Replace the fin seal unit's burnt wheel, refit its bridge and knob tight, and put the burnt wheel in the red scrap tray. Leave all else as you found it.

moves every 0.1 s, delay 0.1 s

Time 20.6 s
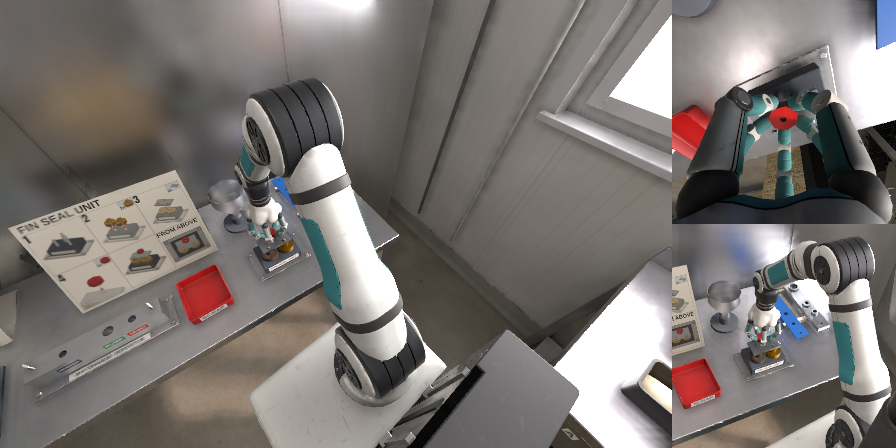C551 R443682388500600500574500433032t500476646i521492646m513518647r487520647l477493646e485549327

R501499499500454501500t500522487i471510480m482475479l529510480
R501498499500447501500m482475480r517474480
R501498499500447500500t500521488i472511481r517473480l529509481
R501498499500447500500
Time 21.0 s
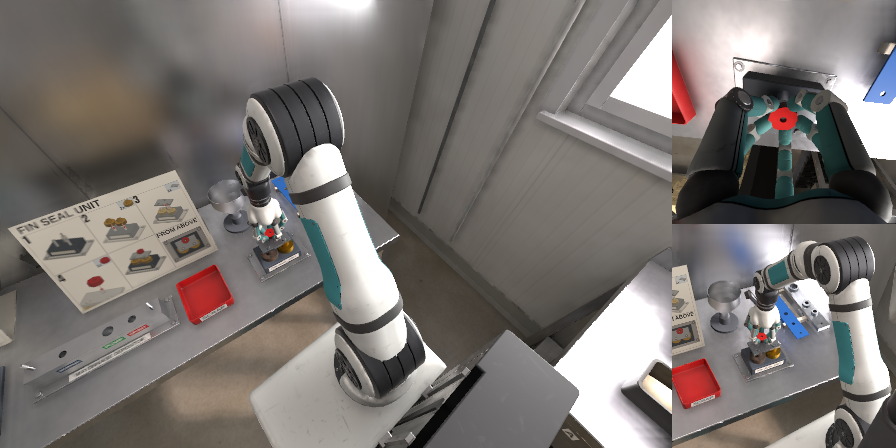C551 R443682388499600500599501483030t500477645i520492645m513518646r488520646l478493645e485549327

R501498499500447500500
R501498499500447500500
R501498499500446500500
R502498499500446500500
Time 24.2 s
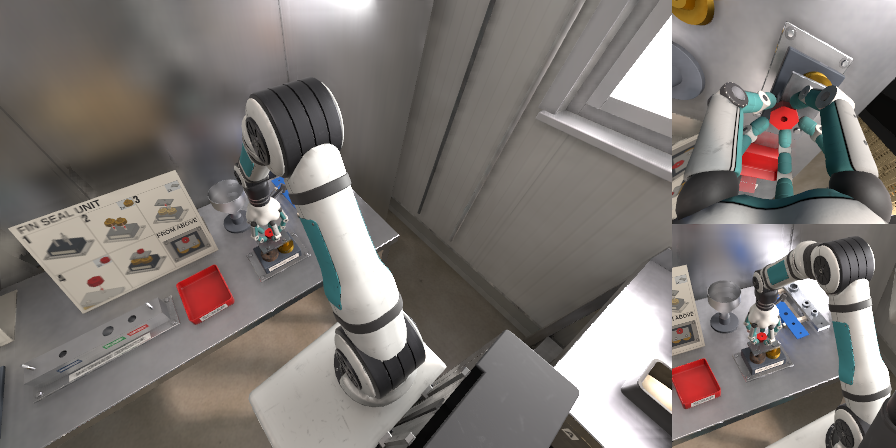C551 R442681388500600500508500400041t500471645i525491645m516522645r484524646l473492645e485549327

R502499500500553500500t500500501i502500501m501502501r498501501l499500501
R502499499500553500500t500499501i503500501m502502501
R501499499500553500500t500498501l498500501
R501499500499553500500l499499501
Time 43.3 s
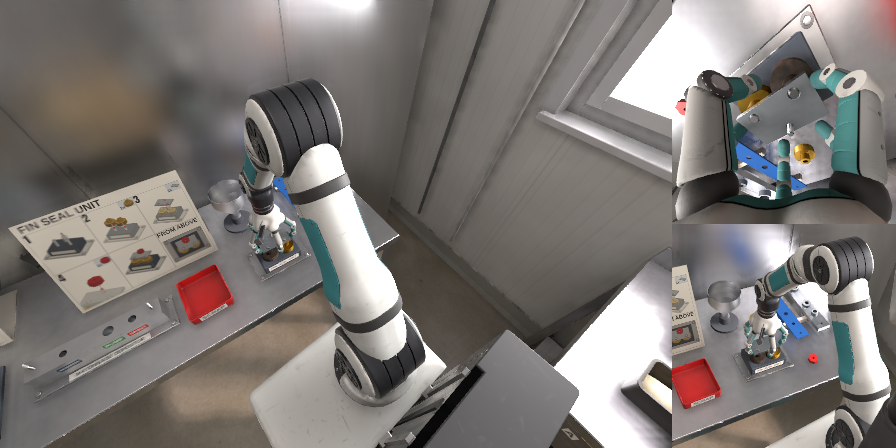C551 R444687385500600500443500582086t500448647i555483647m529540647r471541647l442481647e484550328

Rt500506500m497496500r503496500
Rt500506500
Rt500506500m497496500r503496500
Rt500506500m497496500r503496500
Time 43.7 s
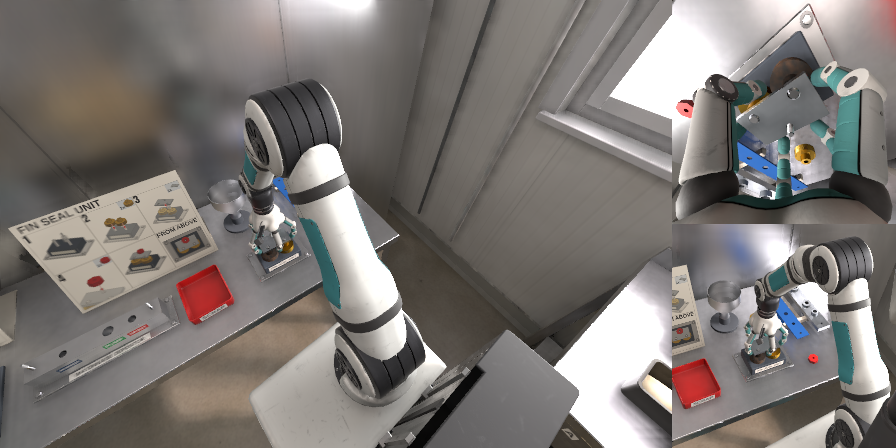C551 R444687385500600500444500583074t500455647i557481647m526536647r474536647l441481647e484550327

Rt500506500m497496500r503496500
Rt500506500m497496500r503496500
Rt500505498i494502499m497495498r503496498l506502499
Rt500514494i481506497m489484493r511485493l520506497
Rt500523490i468510493m482475487r517475487l532510494
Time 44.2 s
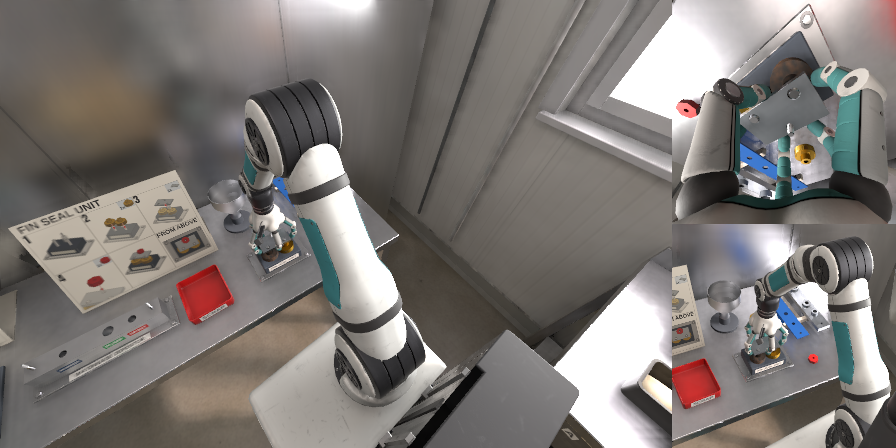C551 R444687385500600500444500583064t500461648i557482647m523533647r477532647l442481647e484550327

Rt500526488i466511491m481473484r518473485l535511492
Rm486474486r514474487
Ri466510491m494474489r507475489
Rt500525489m499474490r502474490
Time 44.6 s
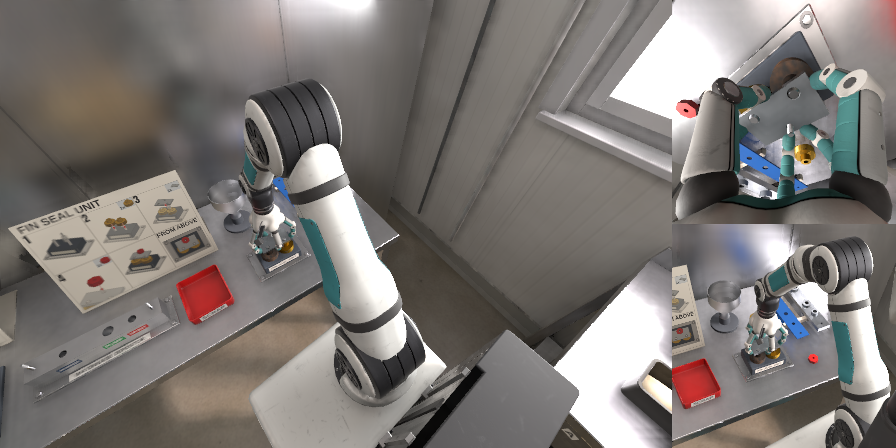C551 R444687385500600500444500583054t500462647i554483646m513530644r487530644l444483646e484550327

Rm499473490r501474490l534509492
hold
R501497500i466511491m500473490r500473490
R501492500m501473490r499473490l534510492
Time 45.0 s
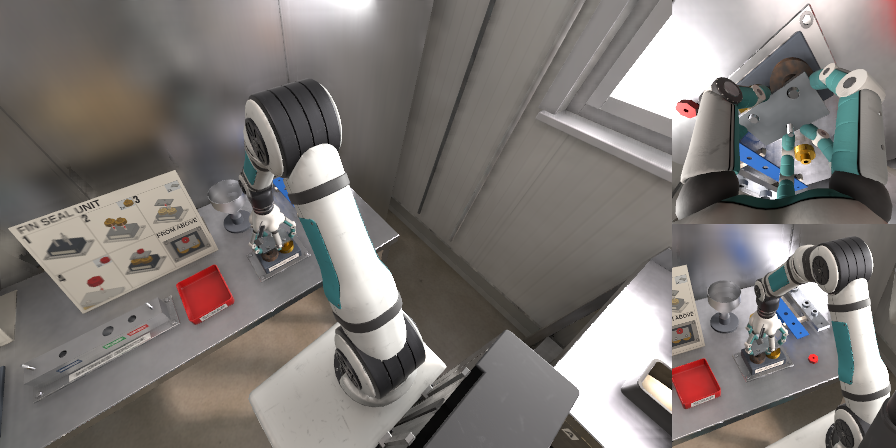C551 R444687385500600500444500583053t500461647i554482646m513530644r486530644l445482646e484550327

R501487499m502472490r498473490
R501483499m503472490r497472490l534511491
R503481500m504472490r496472490
R510482501
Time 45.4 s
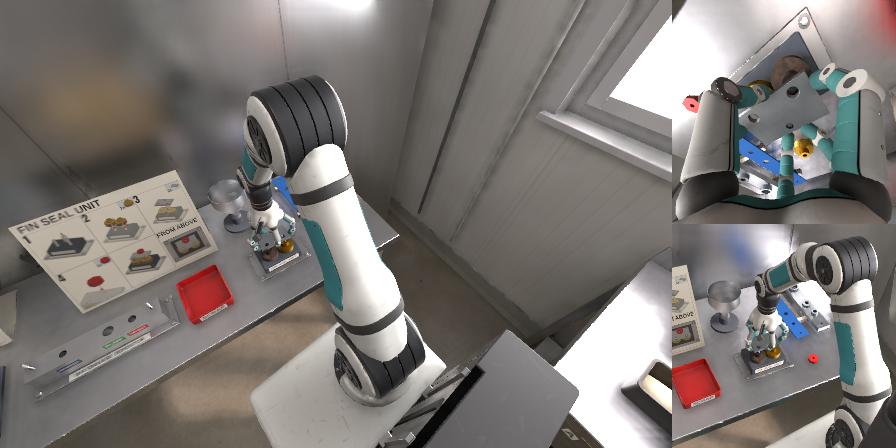C551 R444682385500600500444500583054t500461647i554482646m514529644r486529644l445482646e486548325

R520483503i466512490m506472490r495472490
R533489505r494472490
R544495507
R549499508
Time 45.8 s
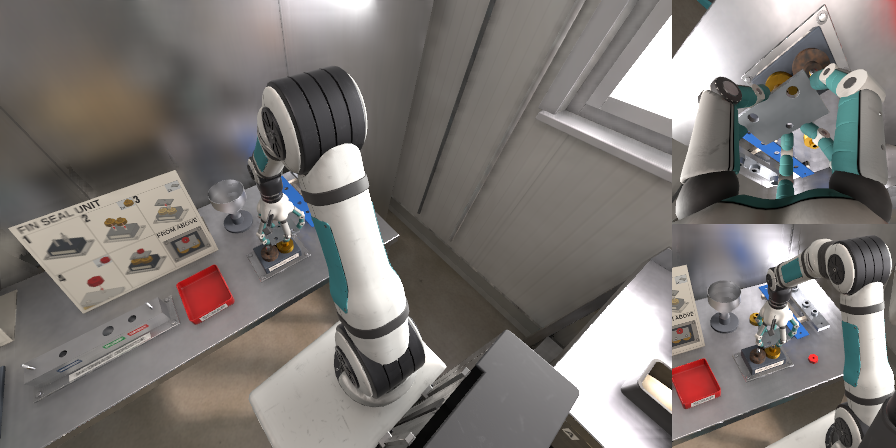C551 R455676387500600500444500583054t500460647i554483646m515528644r485528644l444482646e491544322

R550499508t500527488m506473491r494473491l535511491
R549499508
R547499507i465510490
R542500506
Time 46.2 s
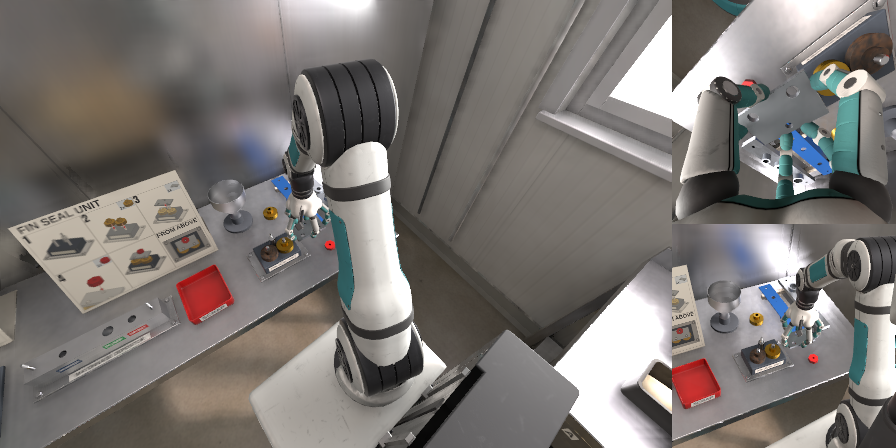C551 R473676391499600500444500583054t500460647i554484646m516528644r484528644l445482646e500542322

R536499505
R526498504
R517499502i465509490m505474491r495474491l535510491
R509499500
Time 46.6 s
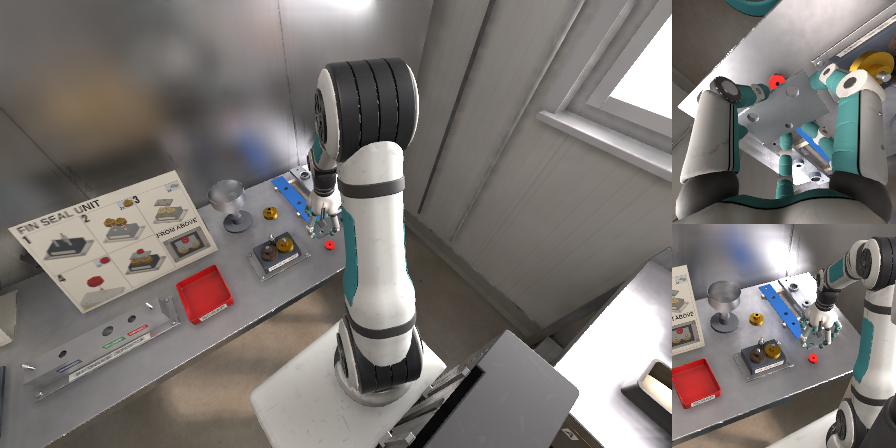C551 R489676393500600500444500583054t500460647i554483646m516528644r484528644l444483646e505542323

hold
Rt500528488i465509490m505475492r494475492l536509491
hold
R500500499
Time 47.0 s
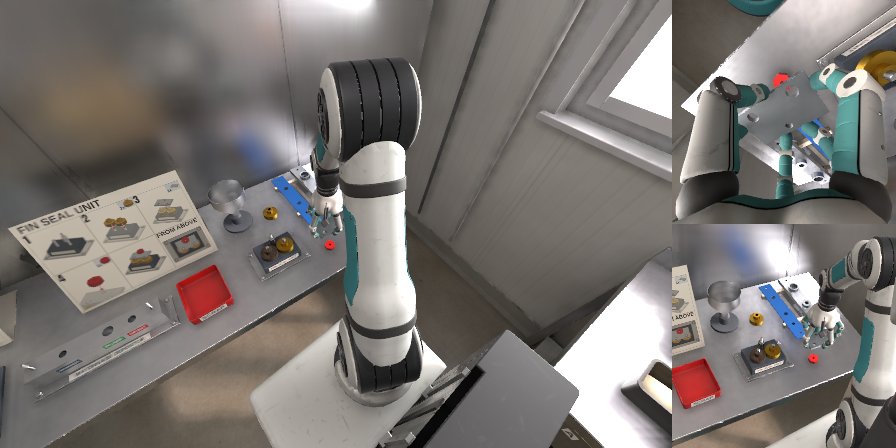C551 R490676394500600500444500583054t500460647i554483646m516528645r483528644l444482646e506542323

R500507500i464508490
R500516500
R501527500
R501535500
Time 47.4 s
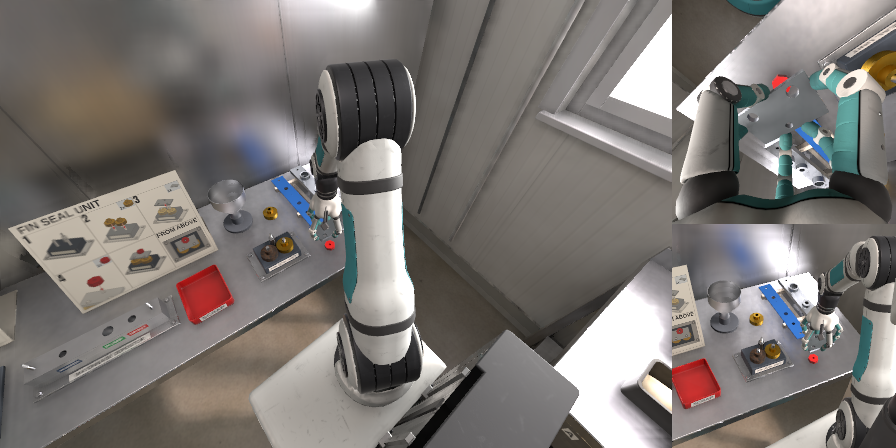C551 R490681394500600500444500583055t500460647i554483646m517528645r483528645l444482646e505543325

R500537500i464507490m505476492r495476492l536508490
R500533499
R501525499
R501517499t500522492i472506494m501483495r499482495l528506495
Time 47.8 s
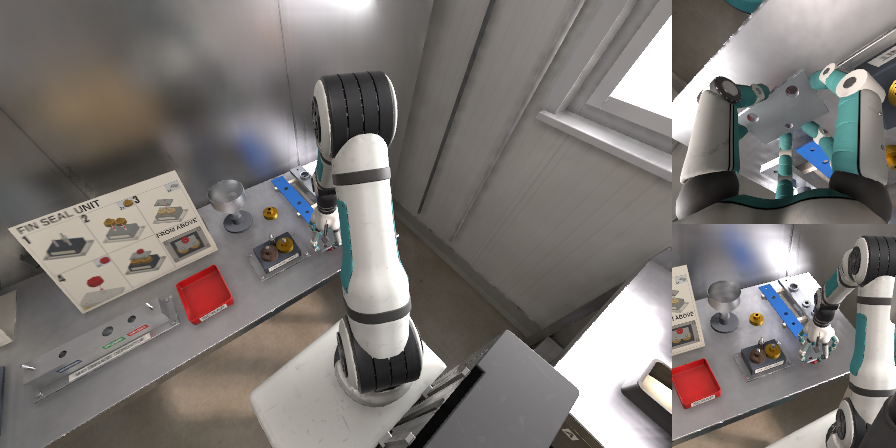C551 R490697394500600500444500583055t500460647i554483646m517528645r483528645l444482646e503550335

R500511499t500508498i490502499m500495499r500495499l510502499
R500508499t500499500i500500501m501500500r499500500l500500501
R501504499i501500500m501500500r499500500l499500500
R501501499t500499500
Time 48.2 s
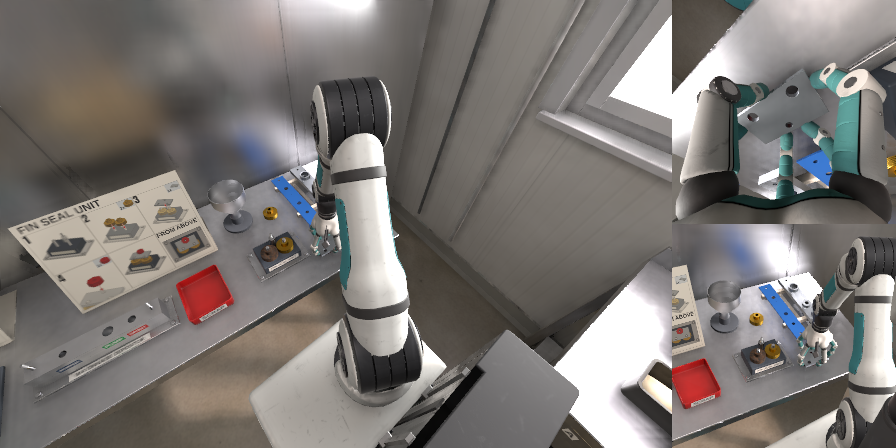C551 R490702394500600500444500583058t500458647i556482647m517530645r483530645l443482647e502553339

Ri500500499m501500500r498500500
Rt500498500i502499500m503502500r497502500l498499500
Rt500492499i506498500m508507500r492507500l494498500
Rt500486499i509497500m515515500r485515500l490496500
R501497499t500486499i510496500m515516501r486516501l490496500
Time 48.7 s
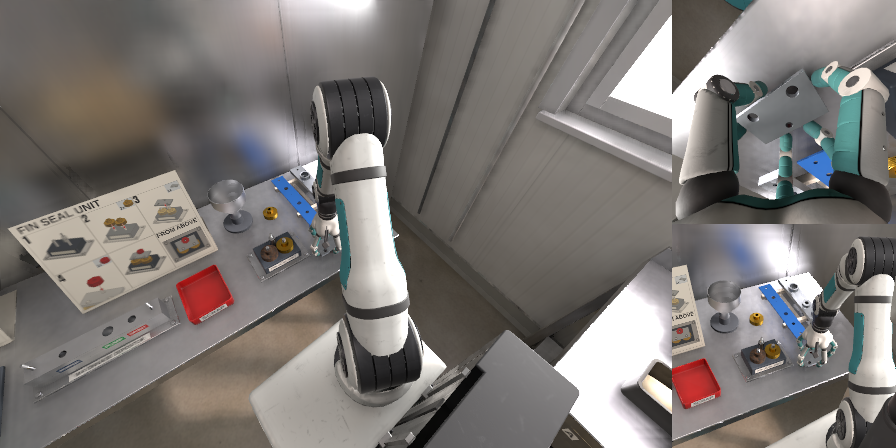C551 R490702394500600500444500583062t500456647i557482646m518531645r481531645l441481646e502554340

R501490499t500488500i510496500m512514501r488514501l490496500
R500481500500499500500t500490500i510497500m508511501r492510501l491497500
R500473500500497500500i506498500l494498500
R501469499500495500500t500504500i496501500m498497500r502497500l503501500
